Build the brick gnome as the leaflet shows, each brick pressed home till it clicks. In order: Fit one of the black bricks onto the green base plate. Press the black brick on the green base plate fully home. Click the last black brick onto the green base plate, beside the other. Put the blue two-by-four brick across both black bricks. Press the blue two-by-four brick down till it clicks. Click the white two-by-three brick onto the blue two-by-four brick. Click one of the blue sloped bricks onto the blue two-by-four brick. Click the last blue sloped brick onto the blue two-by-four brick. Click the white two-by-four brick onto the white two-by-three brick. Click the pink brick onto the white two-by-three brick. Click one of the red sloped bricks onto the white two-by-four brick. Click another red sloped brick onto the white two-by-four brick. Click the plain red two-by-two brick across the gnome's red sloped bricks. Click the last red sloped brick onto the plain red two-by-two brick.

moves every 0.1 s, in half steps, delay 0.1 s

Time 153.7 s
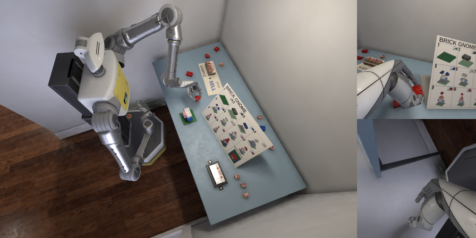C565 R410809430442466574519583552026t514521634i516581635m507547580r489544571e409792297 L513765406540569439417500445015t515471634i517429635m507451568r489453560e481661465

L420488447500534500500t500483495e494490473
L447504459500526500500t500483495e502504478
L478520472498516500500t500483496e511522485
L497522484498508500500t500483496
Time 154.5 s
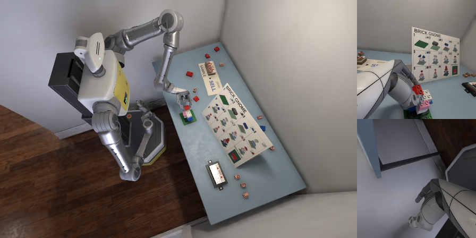C565 R410809430442466574519583552026t514521634i516581635m507547580r489544571e409792297 L499766393525568432406500466015t515471634i517429635m507451568r489453560e482663459

Lt499483495
Lt500482495i503518495
L498502496500500502500t500481494i503519494
L499508490500502504500t500481494
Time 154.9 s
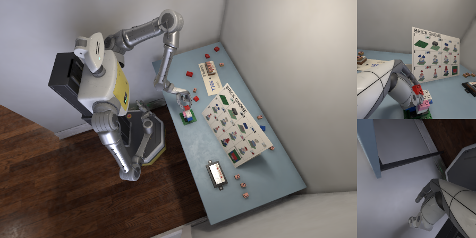C565 R410809430442466574519583552026t514521634i516581635m507547580r489544571e409792297 L500767393525569431406500466015t515471634i517429635m507451568r489453560e482663459

L501510490t500481494
L500508496t500481494
L500506500t500480494i502520494
L500504502t500479494i502521493
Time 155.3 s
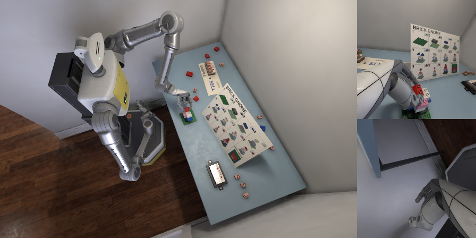C565 R410809430442466574519583552026t514521634i516581635m507547580r489544571e409792297 L500769391523569431406498467015t515471634i517429635m507451568r489453560e483665459

L500504502t500479494
L500504502t501476492i504524491
Lt501470489i505529488
L498504502t502469489i506530488
L498508502t502468488
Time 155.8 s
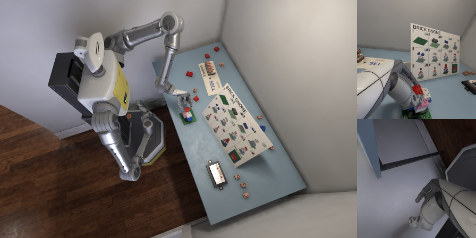C565 R410809430442466574519583552026t514521634i516581635m507547580r489544571e409792297 L500769391523569431406499467014t515471634i516429635m507451567r489453560e484665459

L498512502t502468488
L498516502t502469488
L498516502t501469488
Lt501469488
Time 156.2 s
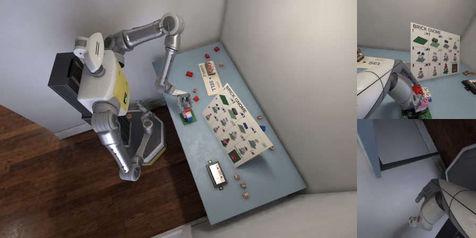C565 R410809430442466574519583552026t514521634i516581635m507547580r489544571e409792297 L500770391524568431406499467014t515470634i516429635m507451567r489453560e484667459

L500514502t503469489
Lt503469489
Lt503469489
Lt502476493i503523492
L500506502t501492498i501508498
L498500502t500501500i500499500
hold
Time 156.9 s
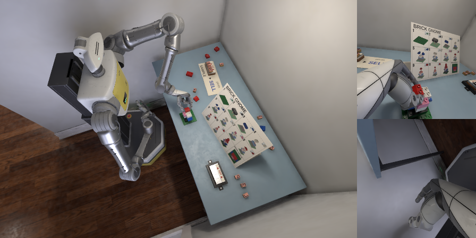C565 R410809430442466574519583552026t514521634i516581635m507547580r489544571e409792297 L500771392523569431406499467016t515472634i516429635m507451567r489453560e484667459

Li500499500
Lt500500499
L498496500t500502500i500498500
L500476502t499507500i500493500m500501504r500501503e488476499
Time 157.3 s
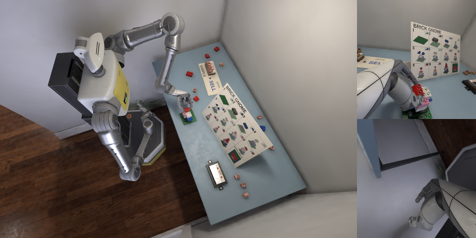C565 R410809430442466574519583552026t514521634i516581635m507547580r489544571e409792297 L500771391523569431406498467018t515474633i516427635m507451567r489453560e484667459

L501458506500498500500i500492500m500502507r500503506
L507466533508492501500i500495500m500502508r500503507
L516490564514484505500m500500507r500502507
L524514587519480508500t499503501i500496501m500500505e490478525
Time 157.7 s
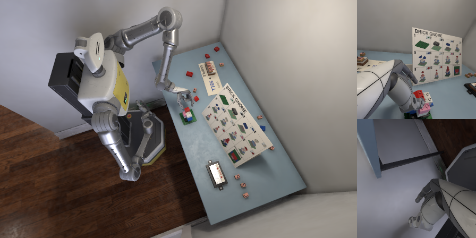C565 R410809430442466574519583553026t514521634i516581635m507547580r489544571e409792297 L502765398526572436408499461027t514479633i516420635m507453576r489457568e480659462

L526526597521476510500r500500503e494488520
L521530600521476510500i500497500m500500502e496492520
L519528602521476510500t500501500e496494524
L519528600521476510500e496494522
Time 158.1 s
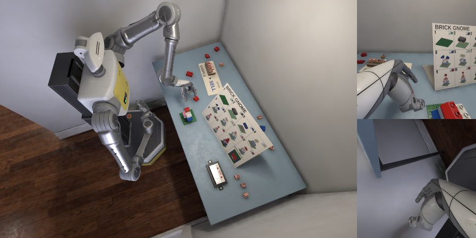C565 R410809430442466574519583552026t514521634i516581635m507547580r489544571e409792297 L507772418530582451415499447032t513482634i516416635m507453580r489457571e479657467

L520528588519478512500e499500516
L518534550513484509500e508514497
L515536511510490505500
L508524495506494503500
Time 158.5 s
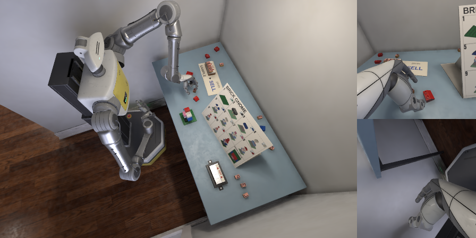C565 R410809430442466574519583552026t514521634i516581635m507547580r489544571e409792297 L511779430529588463422500437032t513483634i516416635m507453580r489457571e481659467

L503508494
hold
hold
L507520491t500498500i500502500
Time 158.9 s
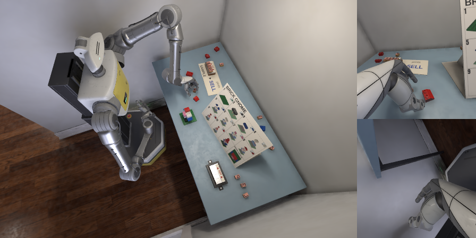C565 R410809430442466574519583552026t514521634i516581635m507547580r489544571e409792297 L512780430529589465423500436032t513483634i516416635m507453580r489457571e481660466

L518538480498502498500t500499500i500501500
L520546476t500495500i500505500
L516538481t500499500i500501500
L507526487t501496500i500504500
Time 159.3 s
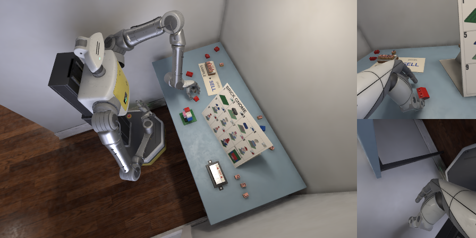C565 R410809430442466574519583552026t514521634i516581635m507547580r489544571e409792297 L516788425530588464422500437027t514479634i516419635m507453580r489457571e485668463

L505514492t501496500i500504500
Lt500499500i500501500
L500502500t500495499i500505499m500500499
Lt500499500i500501500m499500500
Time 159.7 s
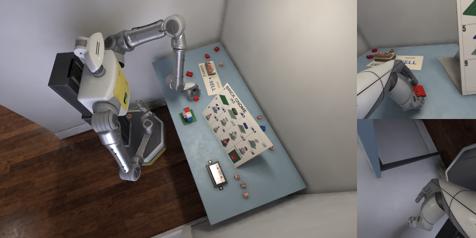C565 R410809430442466574519583552026t514521634i516581635m507547580r489544571e409792297 L516790424530588464422500437023t514476634i516422635m507453580r489457571e486671462

Lt501496500i500504500
Lm500500501
Lt501496500i500504500
Lt501496500i500504500
Li500504500
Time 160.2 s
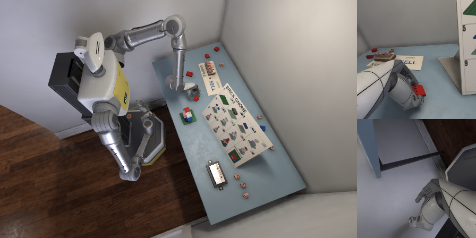C565 R410809430442466574519583552026t514521634i516581635m507547580r489544571e409792297 L516790424530588464422500437016t515472634i517426636m507453580r489457571e486671462

Lt500496499i500505499m500500499
Lt500489497i501511497m500500497r500500497
Lt501484495i502516495m500500496
Lt501484496r500500497
Lt501483496i502516496m500500497r500500497
Lt501483496m500500497r500500497
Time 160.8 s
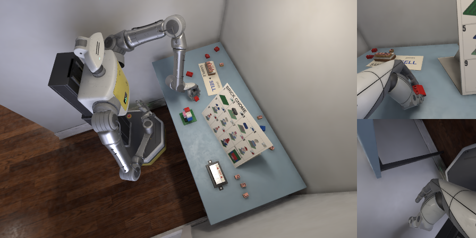C565 R410809430442466574519583552026t514521634i516581635m507547580r489544571e409792297 L516790424530588464422500437014t515470634i516428635m507453576r489457567e486671462

Lt501483496m500500497r500500497
Lt501484495m500500497r500499497
L498488502t501484495m500500497r500499497
L498468502t501485496m500500497r500499497e488470501
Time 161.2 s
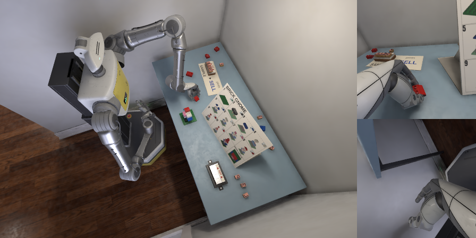C565 R410809430442466574519583552026t514521634i516581635m507547580r489544571e409792297 L516790424530588464422500437013t515470634i516428635m507453572r489456563e486670462

L493448491500504500500t501485496m500500497r500499498e478450496
L484434476500508500500t501484496m500499498e473438492
L472430455502512500500t501484496m500499498r500498499
L463436439504516498500t501484496m500498499
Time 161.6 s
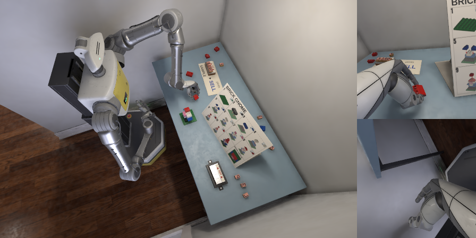C565 R410809430442466574519583552026t514521634i516581635m507547580r489544571e409792297 L514778419528588463420501441014t515470634i516428635m507452568r489454561e480659460

L458444430504518496500t501484495m500499499
L460446426502520498500t500484496
L462446426500520500500t500485496e465456465
L464446427498520502500t500485496e464454473
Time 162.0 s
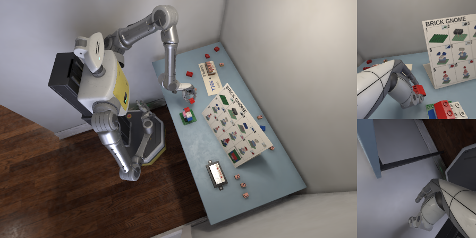C565 R410809430442466574519583553026t514521634i516581635m507547580r489544571e409792297 L506767404524589461412503452014t515470634i516428635m507451568r489453560e474649451

L470450427498520504500t500485496e468460479
L480456426496520504500t500485496e474470482
L489480439498518504500t500485496
L497510464498512502500t500485496
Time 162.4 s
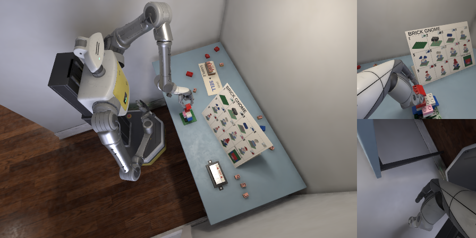C565 R410809430442466574519583553026t514521634i516581635m507547580r489544571e409792297 L501759389517589457407500464014t515470634i516428635m507451568r489453560e468643446

L501522486t500485496
L500516496t500485496
Lt500485496
L498498502t500485496
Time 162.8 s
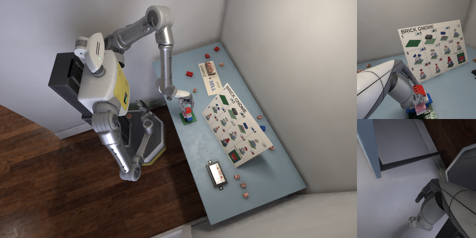C565 R410809430442466574519583552026t514521634i516581635m507547580r489544571e409792297 L501762387515589457406500466014t515470634i516428635m507451568r489453560e470646445

Lt500485496
Lt500485496
Lt500485496
L498502496t499485496
L499506484502502498500t499485496
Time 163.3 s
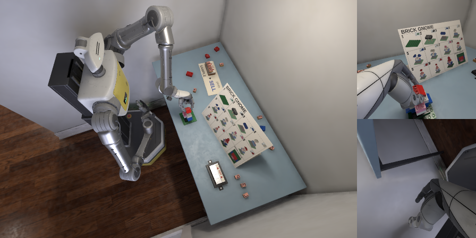C565 R410809430442466574519583552026t514521634i516581635m507547580r489544571e409792297 L502762387516589456406500466014t515470634i516428635m507451568r489453560e470647445

L500514482t499485496
L499524490500500498500t499485496
L498526502t499485496
L499520508t499485496
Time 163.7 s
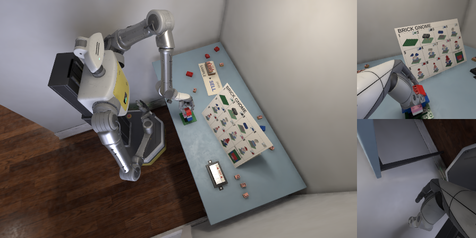C565 R410809430442466574519583553026t514521634i516581635m507547580r489544571e409792297 L502766384516589457406501466014t515470634i516428635m507451568r489453560e472651441

L499510508t499485496
L499504506t499485496
L500502504t499485496
L500502502t499485496
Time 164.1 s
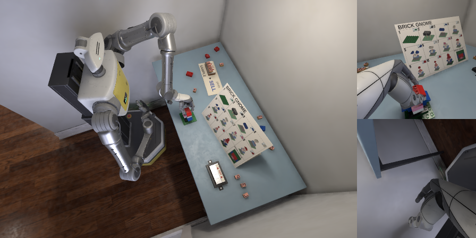C565 R410809430442466574519583552026t514521634i516581635m507547580r489544571e409792297 L502769385516589457406501466014t515470634i516428635m507451568r489453560e474652441

L498502502t500477493i504524492m500500501
L498502502t501470489i505530488
L498504502t501469488i505531487
L498508502t501468488i506532487
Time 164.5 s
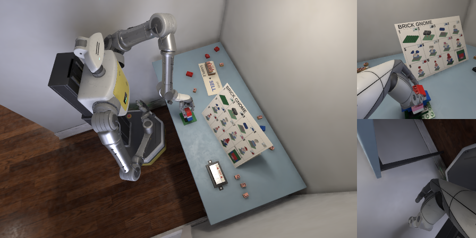C565 R410809430442466574519583552026t514521634i516581635m507547580r489544571e409792297 L502769385516589457406501466014t515470634i516429635m507451568r489453560e474653441

L498512502t501468488m500500499
L498514502t501469489e503510488
L498514502t502468488e503510488
Lt501468488e503510492
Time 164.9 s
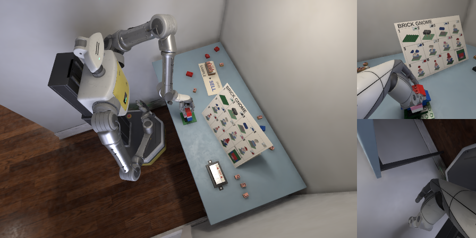C565 R410809430442466574519583552026t514521634i516581635m507547580r489544571e409792297 L502770385517589457406501467013t515469634i517429635m507451568r489453560e474653440

Lt501468488
Lt501468488
L496512502t501468488
L496508502t500483495i502517495
L496502502t500501500i500501500
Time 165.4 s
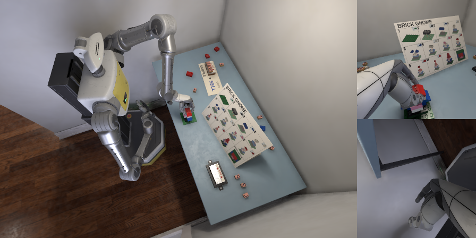C565 R410809430442466574519583552026t514521634i516581635m507547580r489544571e409792297 L502770385517589457406501467014t515469634i517428635m507451567r489453560e474653440

L498500504i500499500
hold
Lt500500499
L496498502t500501500i500499500
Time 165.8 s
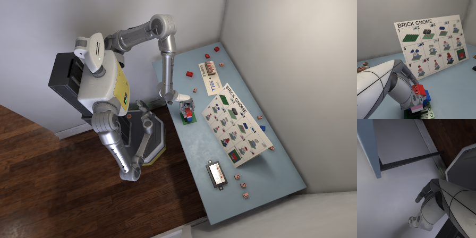C565 R410809430442466574519583552026t514521634i516581635m507547580r489544571e409792297 L502770385516589457406501466017t515472634i517426635m507451567r489453560e474653440

L498486502t499505500i500496500m500500501
L498464502500498500500t499508500i500492500m500501506r500502505
L500450522498490498500t499506500i500494500m500502508r500503507
L501454558496480498500i500498500m500502508r500503507
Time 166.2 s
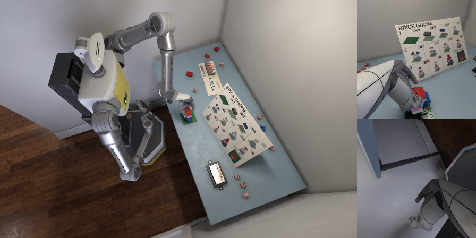C565 R410809430442466574519583553026t514521634i516581635m507547580r489544571e409792297 L502765387518589457407501464026t514479634i516419635m507453573r489455565e472649443

L506468589494472497500t500502500i500499500m500500506r500501506e493474552
L509486605494466495500t500504500i500497500m499499504e502488550
L515500608495462493500e510504547
L523508604495460493500m500500502r500500501e516514546
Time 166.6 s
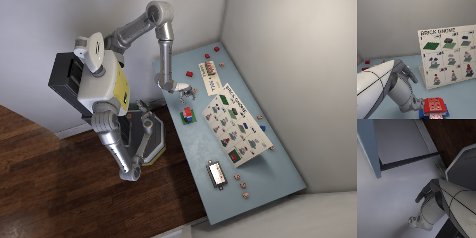C565 R410809430442466574519583552026t514521634i516581635m507547580r489544571e409792297 L505761406530586459417502444031t513482634i516417635m506453579r489456571e471646454

L533510601495460493500e518518544
L538510598497460494500e518520542
L542514596497460492500e519524540
L546514594499460492500e517526538
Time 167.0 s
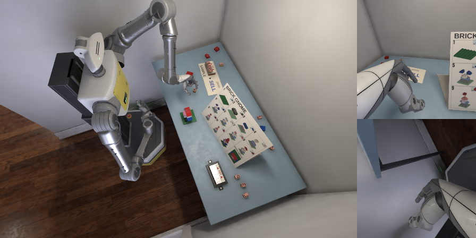C565 R410809430442466574519583552026t514521634i516581635m507547580r489544571e409792297 L513763426544583466436503423032t513483634i516416635m507453580r489457571e475649463

L550514593499460492500e517528538
L552512591499460492500e517528538
L554514589497460490500e521540554
L555514587497460490500e522552566
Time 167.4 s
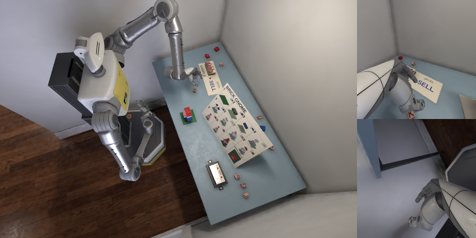C565 R410809430442466574519583552026t514521634i516581635m507547580r489544571e409792297 L524766445557580479460504409032t513483634i516416635m507453580r489457571e478655472

L555514587499462492500e518552564
L556514589499462492500e514554566
L554514591499462490500e513554559
L552516593497460488500e510550545
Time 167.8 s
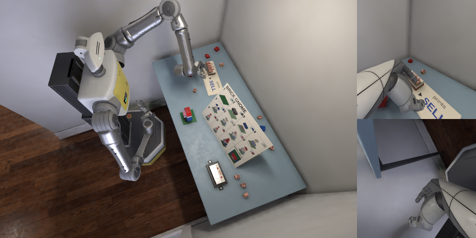C565 R410809430442466574519583552026t514521634i516581635m507547580r489544571e409792297 L537769464565576494486505401032t513483634i516416635m507453580r489457571e481665486

L550516593497462488500e509546535
L546516594499462488500e508558547
L541516598499462488500e506558549
L537518604499462488500
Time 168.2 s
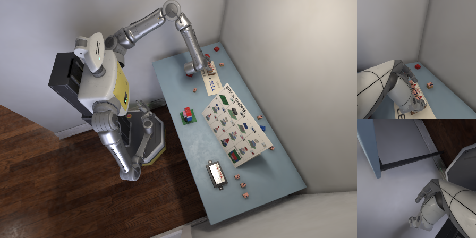C565 R410809430442466574519583552026t514521634i516581635m507547580r489544571e409792297 L547772484570571512514503401032t513483634i516416635m507453580r489457571e482675495

L529516603501462488500
L517516604503462488500
L505516605503462488500
L495516606503464488500
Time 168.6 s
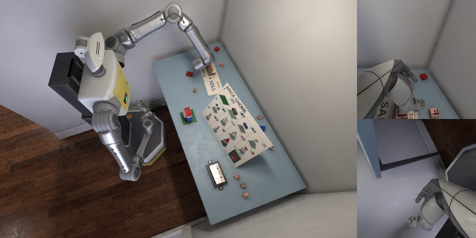C565 R410809430442466574519583552026t514521634i516581635m507547580r489544571e409792297 L551776507569565532540502408032t513483634i516416635m507453580r489457571e482684501

L491518606503468490500
L493520602503474492500e491542537
L503522585503482494500e491548535
L515522558
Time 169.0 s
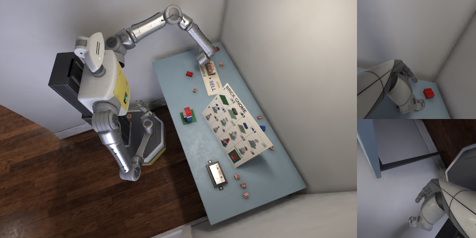C565 R410809430442466574519583552026t514521634i516581635m507547580r489544571e409792297 L551780528565560546557501418032t513483634i516416635m507453580r489457571e480692509

L517516532
L509506511500500500500
hold
hold
